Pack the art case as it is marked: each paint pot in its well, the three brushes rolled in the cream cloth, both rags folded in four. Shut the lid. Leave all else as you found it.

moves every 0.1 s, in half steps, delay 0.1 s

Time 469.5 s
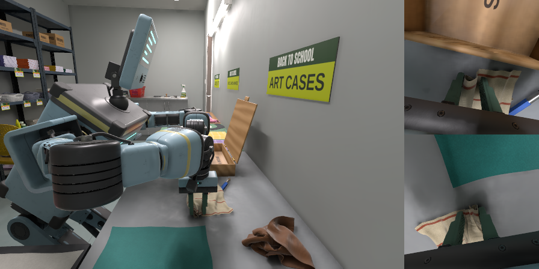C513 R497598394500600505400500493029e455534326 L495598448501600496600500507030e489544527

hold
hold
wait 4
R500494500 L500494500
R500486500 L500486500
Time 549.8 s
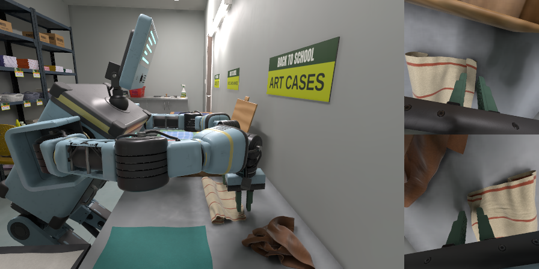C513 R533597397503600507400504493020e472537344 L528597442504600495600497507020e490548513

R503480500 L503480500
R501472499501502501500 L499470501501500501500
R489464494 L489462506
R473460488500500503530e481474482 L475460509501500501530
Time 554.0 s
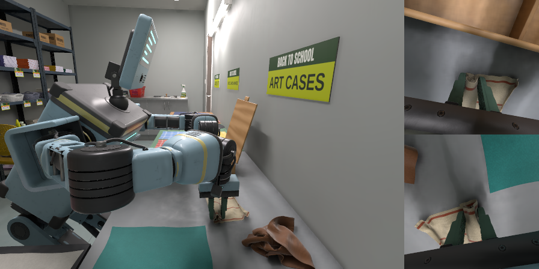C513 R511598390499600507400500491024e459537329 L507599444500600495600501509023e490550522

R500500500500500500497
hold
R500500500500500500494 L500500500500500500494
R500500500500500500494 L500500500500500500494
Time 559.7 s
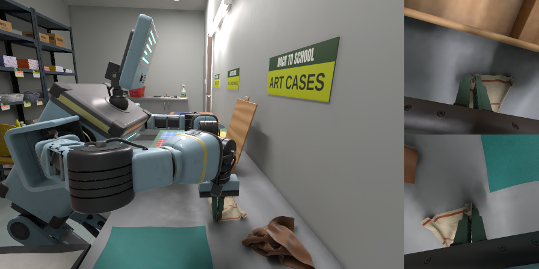C513 R511598390500600507400500491004e459537329 L507598444500600494600501509008e490550522

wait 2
R501498499 L500496500
R501492499 L500492500
R500484500e500486503 L503484500e500496500
R501478501 L503478500e500480500
R503474500 L503474500501500499500
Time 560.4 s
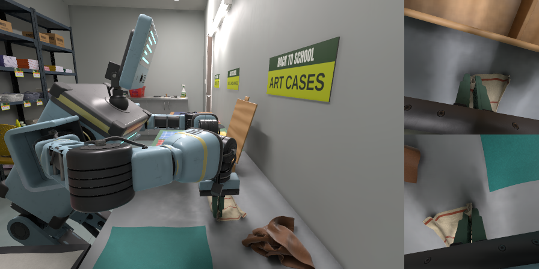C513 R512596390499600507400500492004e459536329 L507597444500600495600501509008e490550522

R501476499 L504476501
R500482500499500501500 L503482500
R501488501 L503488500
L501494501
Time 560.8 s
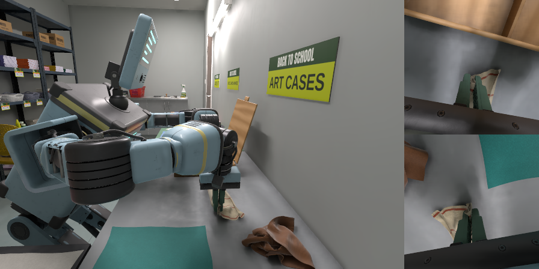C513 R512591390499600507400500492004e459533330 L508592444500600495600500509008e490545522

hold
hold
hold
R500494500 L500494500
R503486500 L503488500
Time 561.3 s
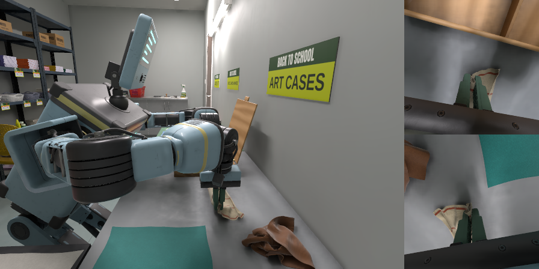C513 R512591390499600506400499492004e459533330 L508591444500600495600500509008e490545521

R506476500 L506478500
R506468500 L508470500
R504464501501500499500 L511464500
R504462501 L510462501
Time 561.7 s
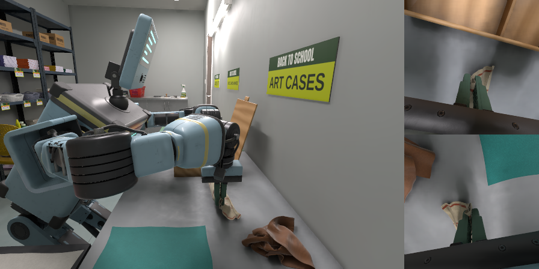C513 R513586390499600507400499492004e460531331 L509586444500600495600500509008e490543521

R504460501 L509462503499502499500
R504460501e500476508 L506460503
R503460503500502500500 L504460504
R500462503 L503462503
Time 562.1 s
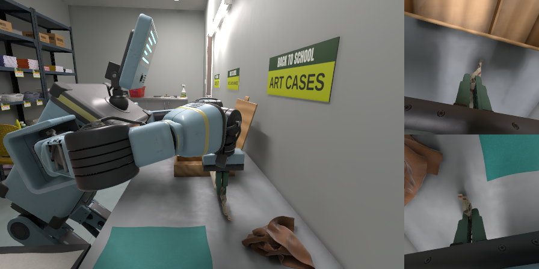C513 R514577390500600507400500492004e459528332 L511578445501600494600500508008e490539520

R500464503 L503462503500502500500e497474494
R500466503e499486504 L503466503e497476497
R500472503500502500500 L503474503e497482500
R501484501 L501486501
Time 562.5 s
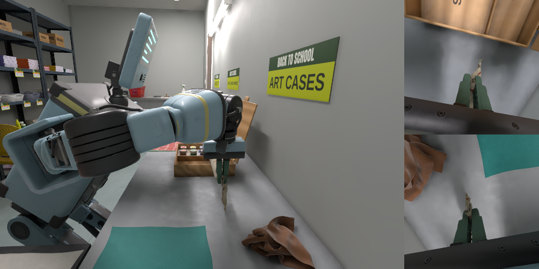C513 R514569391500600507400500492004e459524333 L512569446501600494600499507008e489534520

R501490501 L500490500
hold
hold
hold
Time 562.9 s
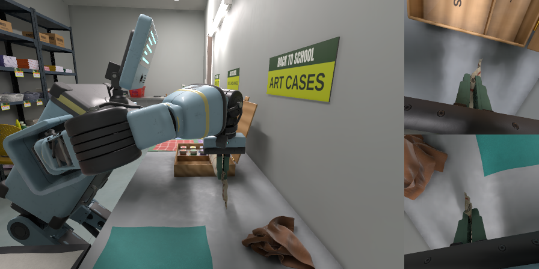C513 R514567391499600507400500493004e460523334 L512567446501600494600500507008e489533520

hold
hold
hold
hold
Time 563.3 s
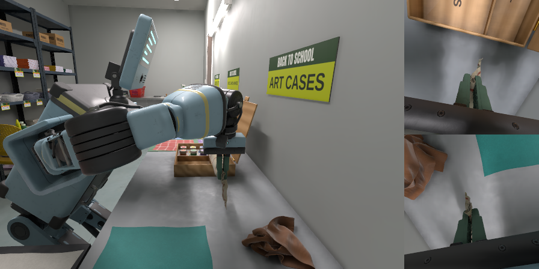C513 R514567391499600507400500493004e460523334 L512567446501600494600500507008e489533520

hold
hold
R499496504 L500496503
R499490510 L499490510e496484510
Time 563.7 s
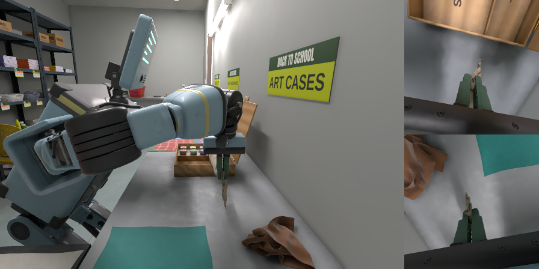C513 R514567391499600507400500494004e460523334 L512567446501600494600500507008e489533520

R495484520 L496484518501502501500e492470520
R492480531 L493480527e492474526
R491480544 L492478540
R489480557 L489480554
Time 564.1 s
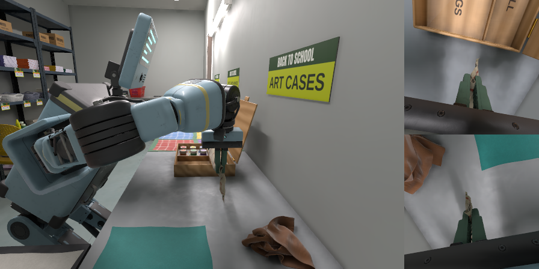C513 R513563396500600507400500494004e461521336 L511564451500600495600500506008e488528523

R487484571 L487486568e485488564
R487490579 L485490575e477480575
R487494582 L487494579e475488574
R487496582 L488496581e475500571
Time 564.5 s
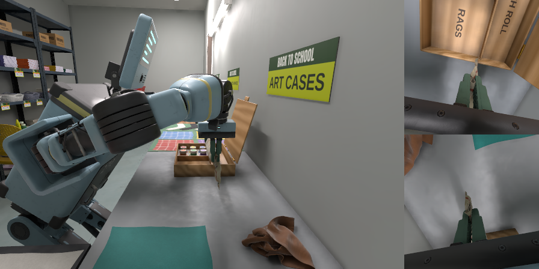C513 R510560412500600507400500494004e466518344 L508561466501600495600500506008e484525537

R488498584 L490500582e473506571
R491498584 L492498582
R491500584 L492500582
R491502584e519488563 L492500582
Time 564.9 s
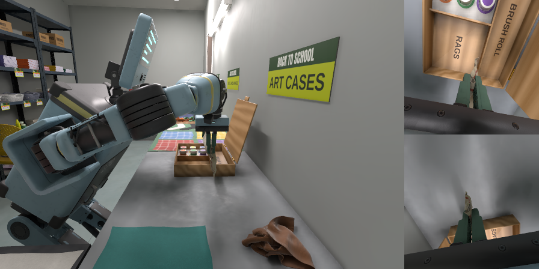C513 R507560430500600506400500494004e471515357 L506560484501600495600500506008e478526553

R492500585e516486569 L492500582
R492498585e516494569 L492500582
R492500582503498500500e515496571 L492500582
R492500582e509494571 L492500579
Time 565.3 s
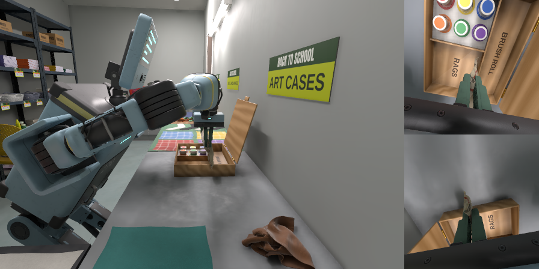C513 R506560449499600507400500493004e476513372 L504560503501600495600500506008e469530567

R492500582501500499500 L492500579
R491502581 L492502579
R491504578 L494504575
R494506572 L494506569
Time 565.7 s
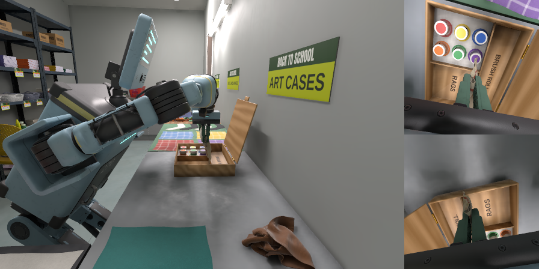C513 R504561467500600507400500493004e477512388 L502561521500600495600500506008e459533579

R495510559e496502558 L495510559e461508529
R495510548 L496510547
R496506533 L498508531
R497506520 L500506520
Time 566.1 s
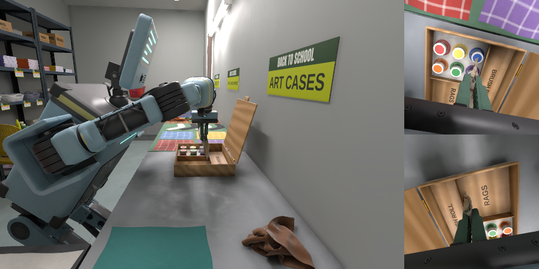C513 R502562479500600507400500493004e477513401 L500562533501600495600500506008e450536585

R499502510
R500500503
hold
hold
hold
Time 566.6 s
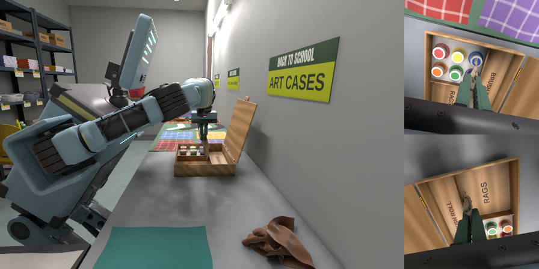C513 R502563480500600507400500493004e477514404 L500563535501600495600500506008e448536586

hold
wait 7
R501504501 L503504500
R504510501 L506508500
R510518501 L510516498499498499500
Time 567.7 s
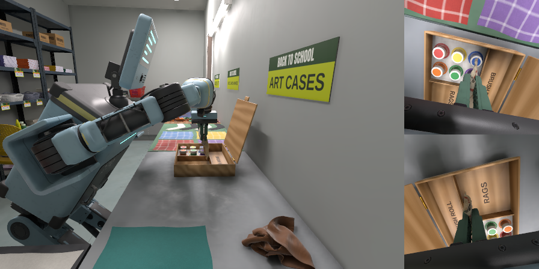C513 R502563480500600507400500493004e477514404 L501563535501600495600500506008e448537586

R514522500500500497500 L513524498
R518526501 L517528500499500496500
R521528501501500496500 L520528500
R524530501500500494500 L521530501499500496500
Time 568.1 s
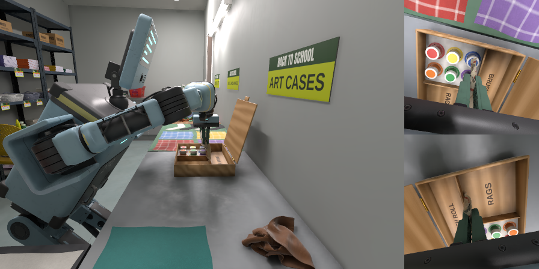C513 R505568481501600507400502493004e478517404 L503568535502600495600498507008e448538587

R524530501500500494500 L523530500500500494500
R525528503501500496500e503510506 L524528501500500494500
R527526501500500494500e501510504 L528526500500500494500
R528526503501500493500e507522507 L528526500500500494500
